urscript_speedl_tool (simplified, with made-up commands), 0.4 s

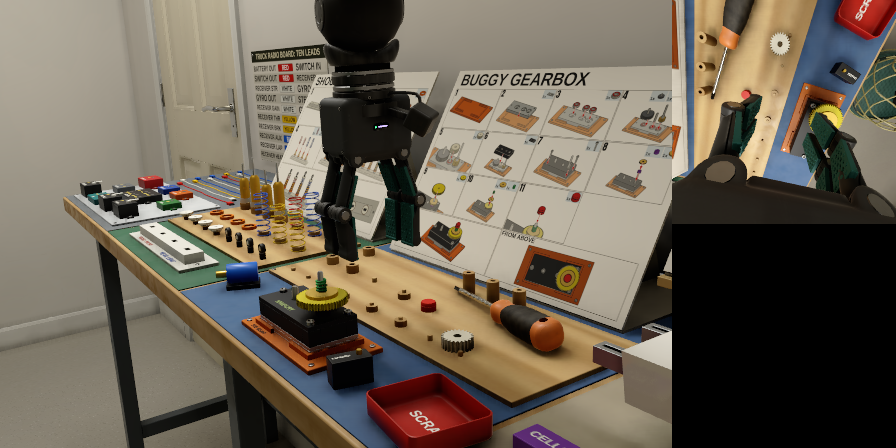R 27 185 701, 1 100 1, -87 1 -50, 66. Camera 291, -1 24 97, 100 6 0

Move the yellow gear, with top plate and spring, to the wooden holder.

speedl(in_tool([0.011, 0.149, 0.055, 0.00, 0.00, 0.00]), a=5)
rq_move(105)
